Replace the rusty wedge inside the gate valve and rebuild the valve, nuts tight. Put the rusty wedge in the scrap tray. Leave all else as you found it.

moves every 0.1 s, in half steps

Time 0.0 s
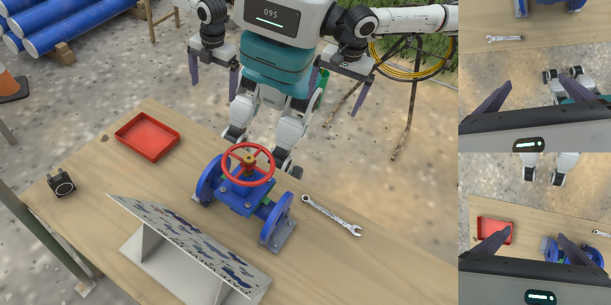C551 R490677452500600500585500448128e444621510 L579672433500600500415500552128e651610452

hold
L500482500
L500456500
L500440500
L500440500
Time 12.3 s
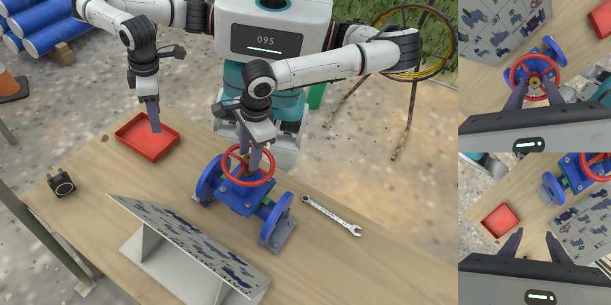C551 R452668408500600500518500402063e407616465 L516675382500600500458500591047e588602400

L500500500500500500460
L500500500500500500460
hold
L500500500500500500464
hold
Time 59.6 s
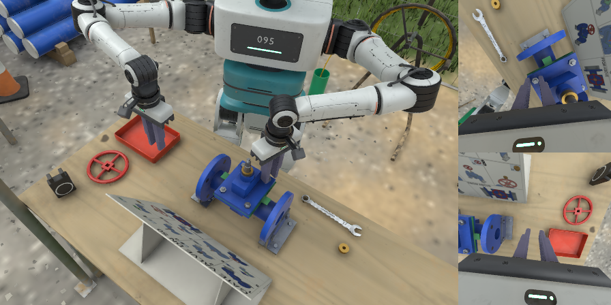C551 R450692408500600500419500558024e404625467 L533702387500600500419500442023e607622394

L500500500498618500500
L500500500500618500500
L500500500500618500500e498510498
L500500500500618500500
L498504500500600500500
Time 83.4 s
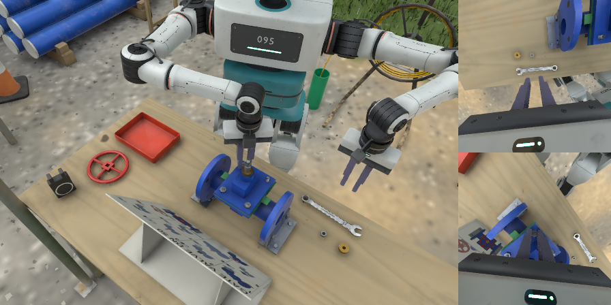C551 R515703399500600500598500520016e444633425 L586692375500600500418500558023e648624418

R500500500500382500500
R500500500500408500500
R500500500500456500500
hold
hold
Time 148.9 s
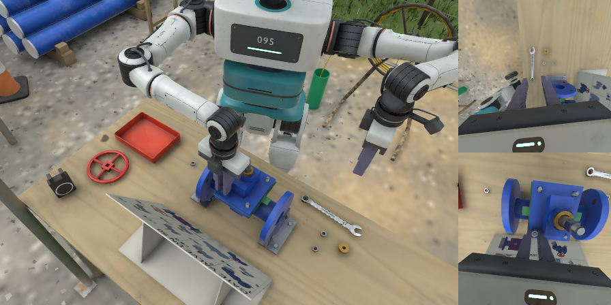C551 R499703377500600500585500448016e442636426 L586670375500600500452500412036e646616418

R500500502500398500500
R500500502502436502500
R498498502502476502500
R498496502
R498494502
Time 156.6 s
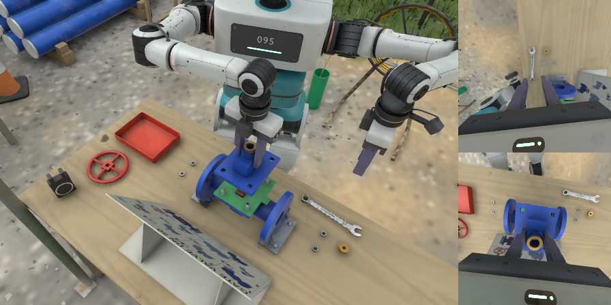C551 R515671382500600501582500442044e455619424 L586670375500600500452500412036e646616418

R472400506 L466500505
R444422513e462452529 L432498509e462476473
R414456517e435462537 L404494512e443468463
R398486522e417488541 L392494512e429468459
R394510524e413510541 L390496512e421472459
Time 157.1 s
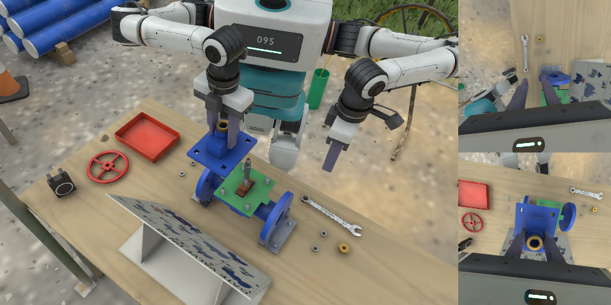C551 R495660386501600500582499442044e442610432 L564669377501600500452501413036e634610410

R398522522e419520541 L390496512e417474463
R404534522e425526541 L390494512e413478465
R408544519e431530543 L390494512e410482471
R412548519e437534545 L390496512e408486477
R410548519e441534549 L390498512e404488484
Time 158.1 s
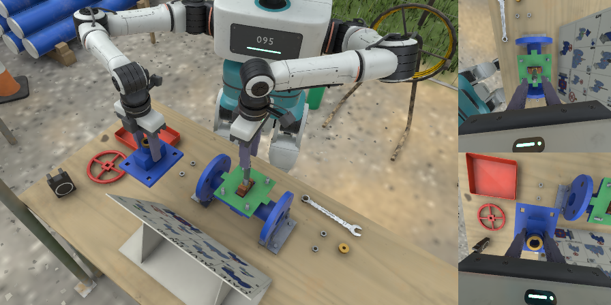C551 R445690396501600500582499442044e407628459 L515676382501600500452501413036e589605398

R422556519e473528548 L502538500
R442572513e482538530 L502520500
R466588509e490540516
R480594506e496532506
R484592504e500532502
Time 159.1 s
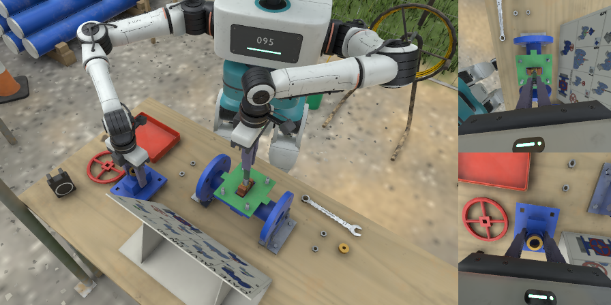C551 R430728400500600500582500442044e402643468 L516680382500600500452500412012e590608397

R502488500
hold
L502494502
L502468502
L510438500
L544434497500502500500
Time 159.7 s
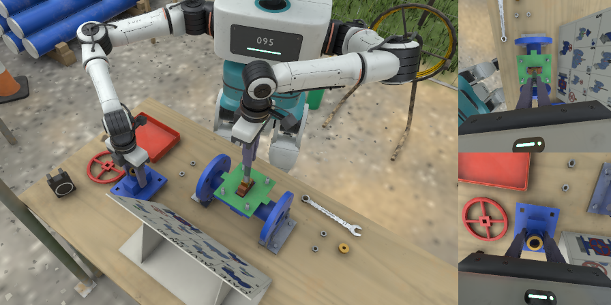C551 R430728399500600500582500442044e402643467 L516673381500600500452500413012e590606398

L582446495500504500500
R502488500500500502500 L608468490500504500500
L618486490500504500500e602502516
L620498490500506498500e604508522
R502490502 L620500490500506498500e598514528
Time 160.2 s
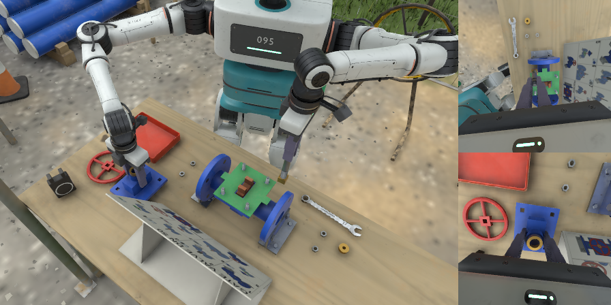C551 R430728399500600500582500442044e403643467 L544666379500600500448500415012e616605403

L620502490500504500500e595522534
L618504490500504500500e591528539
L618508490500506498500e585532541
L616510492500506498500e577536543
L598510492e561532539
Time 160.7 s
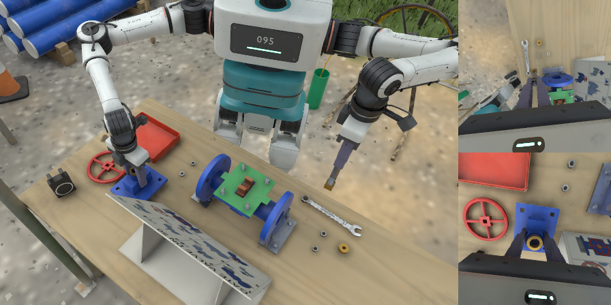C551 R430728400500600500582500442044e402643467 L573668376500600500444499417012e640613414

L574508495502502500500e540524529
R500490500 L540502497e518508516
hold
hold
hold
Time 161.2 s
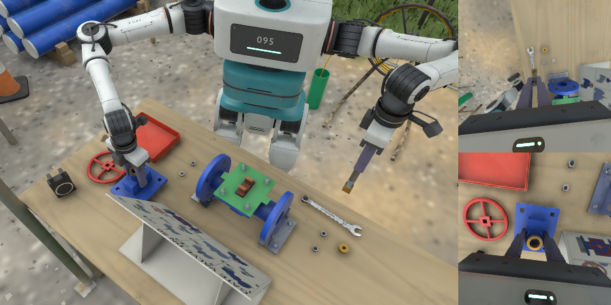C551 R430728400500600500582500442044e403643467 L586670375500600501443500418012e646616418

hold
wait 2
R502486502 L502496504
hold
hold
R500490500
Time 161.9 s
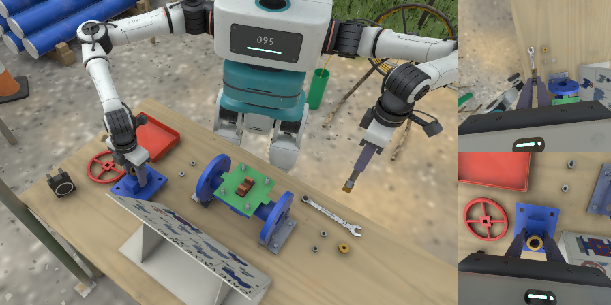C551 R430728400500600500582500442044e402643467 L586670375500600501443500418012e646616418

hold
R502498500
R502514498
R502522500
R500518500
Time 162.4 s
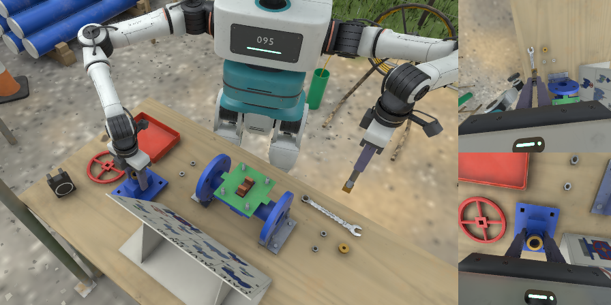C551 R430733399500600500582500442044e403645466 L586670375500600501443500418012e646616418

R502504500
hold
R500498500500500500516
R500498500
hold
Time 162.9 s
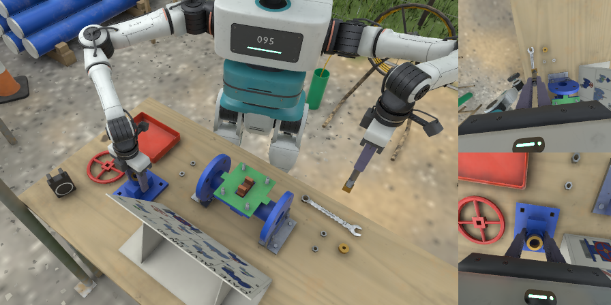C551 R430734399500600500582500442045e403645466 L586670375500600500443500418012e646616418

hold
hold
R500502504500500500500
R500484504
R498450502
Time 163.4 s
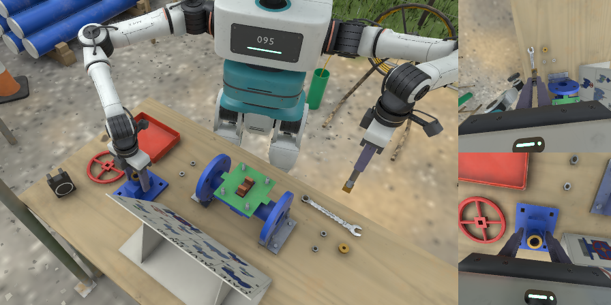C551 R430732399500600500582500442060e403645467 L586670375500600500443500418012e646616418

R508418498500506500500
R524398496500512500500
R552404491502526500512
R586428483502544500500
R608450478502556500500e533476435
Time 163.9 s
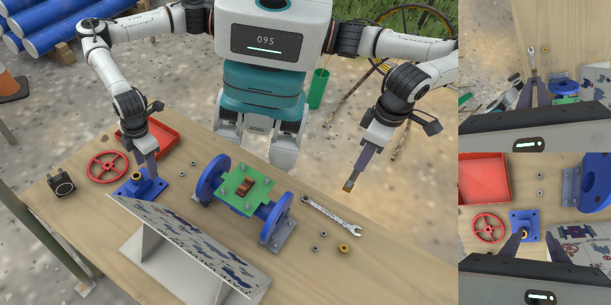C551 R445708396500600500564500423071e405638462 L586670375500600500443500418012e646616418

R612456478500560500500e539474433
R612456478500560500500
R614454478500560498500
R614456476500562498500
R616462476500562498500 L500498500
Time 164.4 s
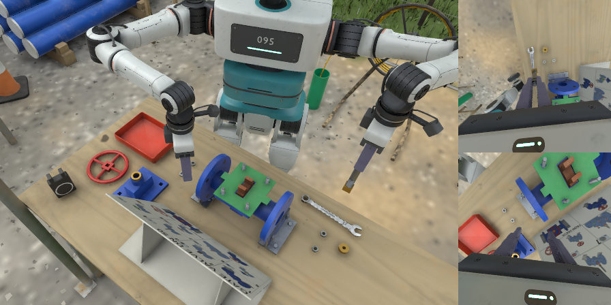C551 R476696390500600500512500401072e419631443 L586670375500600500443500418012e646616418

R618474476500562498500
R620488476500564500500e585484439
R620500476500564500500e591486445
R620506474498564500500
R602522478498556498500
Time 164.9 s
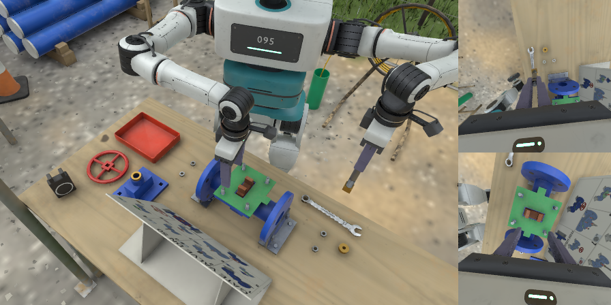C551 R505694384499600501459500409072e444627426 L586670375500600500443500418012e646616418

R572544485498538498500
R538554491498522498500
R514550498
R502532500
R498514500
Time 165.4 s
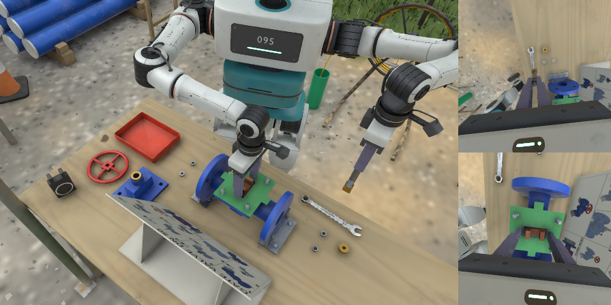C551 R516706382500600500442500419072e453633422 L586670375500600500443500418012e646616418

R498502500500500500460
R498500500500500500460
R500500500500500500460
R500500500500500500460
R500500500500500500490
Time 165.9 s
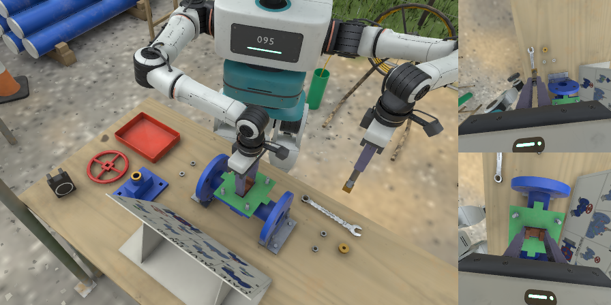C551 R516706382500600500442500419048e453633422 L586670375500600500443500418012e646616418

R500500500500500500490
R500482500500500500490
R500450500
R500414500
R500396500
R498390504
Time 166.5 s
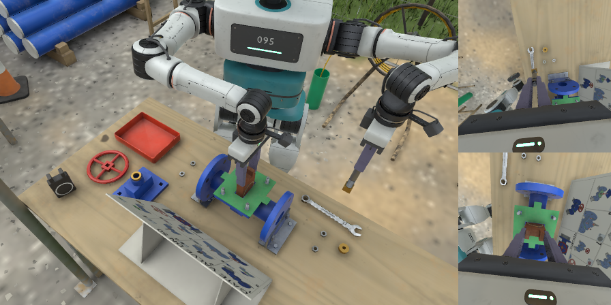C551 R516691382500600500442500419048e453626423 L586670375500600501443500418012e646616418

R490392508
R468412521
R441446541
R421474555
R413486559
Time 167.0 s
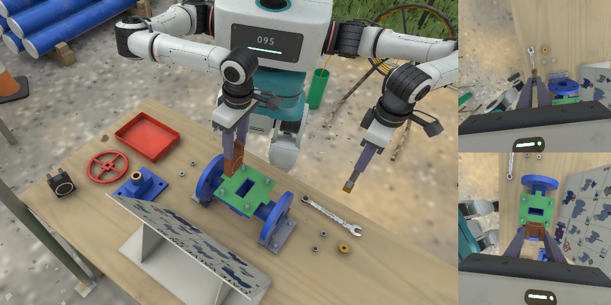C551 R504672390500600500442500418048e441617430 L586670375500600501443500418012e646616418

R413492559
R413498559e415504559
R413510559e419512563
R415522559e423522567
R419532559e429526571
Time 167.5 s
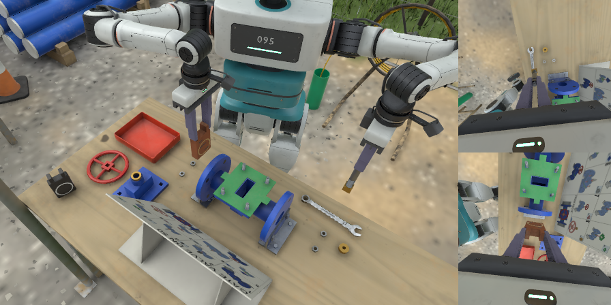C551 R480674406500600499442500419048e418620446 L586670375500600500443500418012e646616418

R419536557e435526577
R419538555
R421538555
R421538555
R421538555
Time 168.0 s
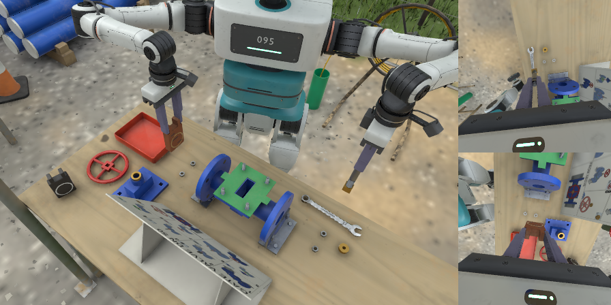C551 R458685421500600500442500419048e402629470 L586670375500600501443500418012e646616418

R421538555
R421538555
R423538557
R425538559
R433540565
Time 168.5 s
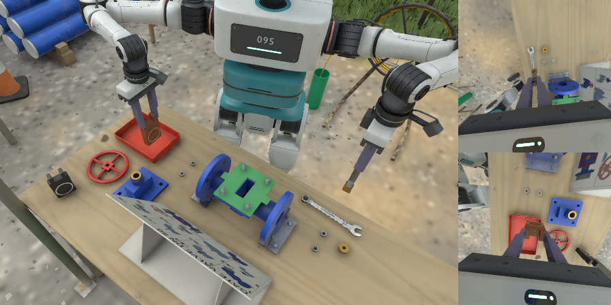C551 R436697437500600500442500419048e397637500 L586670375500600501443500418012e646616418

R441544571
R453542569
R467536563
R481524544e521506558
R492508522e510506524
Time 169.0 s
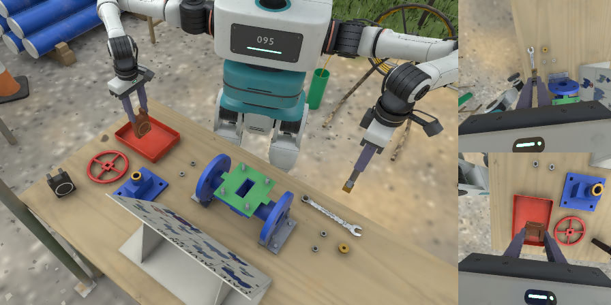C551 R425708454500600500442500418048e402639525 L586670375500600500443500418012e646616418

Re504502504
hold
hold
R500516498
R502536498500498500500
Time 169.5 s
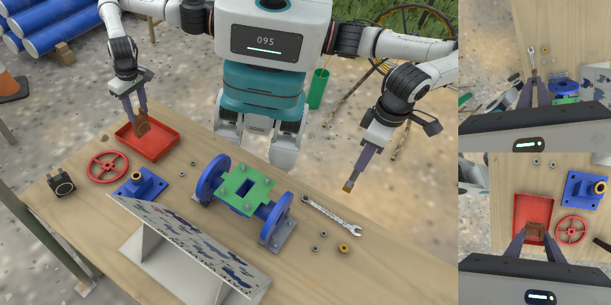C551 R425710454500600500442500419048e402639525 L586670375500600500443500418012e646616418

R502542500
R502534502
R502524502
R500516500
R500506500
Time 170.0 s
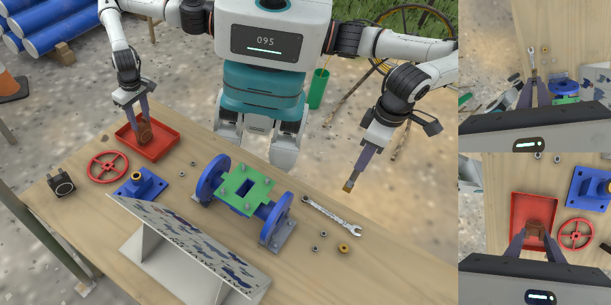C551 R425719454500600500443500418048e401639524 L586670375500600500443500418012e646616418

R500502500500500500516
hold
hold
hold
hold
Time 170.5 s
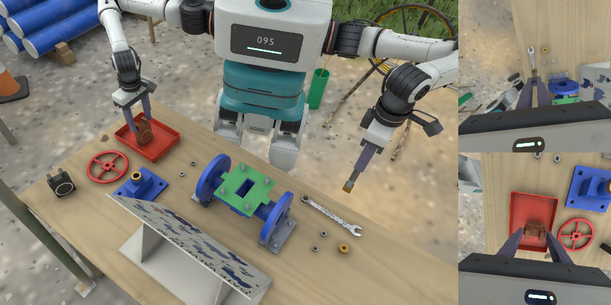C551 R425719454500600500443500418064e401639524 L586670375500600500443500418012e646616418

hold
R500496502
R498472498
R492448490500500500508
R467450467500506500500
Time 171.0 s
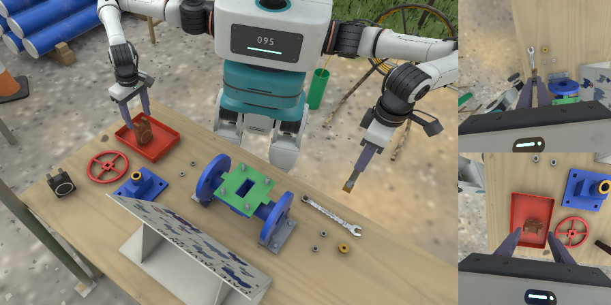C551 R423712452500600500442500418072e402638524 L586670375500600500443500418012e646616418

R441466443500510500500
R427484427500512500500
R425496423500512500500
R423502423500514502500
R421502423500514502500
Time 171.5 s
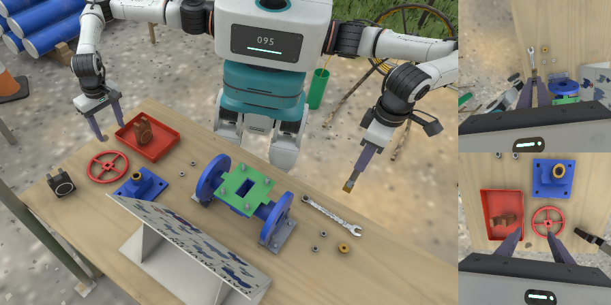C551 R404709432501600501433501426072e397639508 L586670375500600500443500418012e646616418

R421502421498512502500e493492428 Le500498500
R421502421498512502500
R419500421498514502500
R421502423500514502500
R421502421498514502500
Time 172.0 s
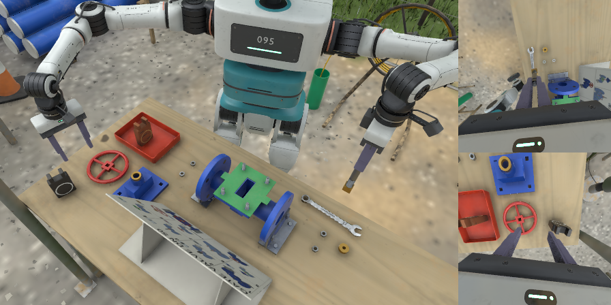C551 R382709410502600501424502435072e397638486 L586670375500600500443500418012e646616418

R423502423498512504500
R429502431500510504500
R441502443500510504500
R465502469
hold
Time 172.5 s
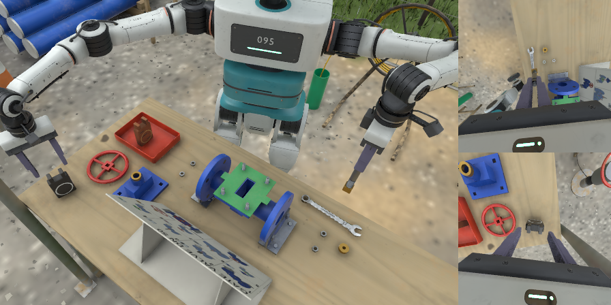C551 R369709396501600500419501441072e405639462 L586670375500600500443500418012e646616418

R496502500498500502500
hold
R500506500
R500530500500496502500
R500554500500494500500
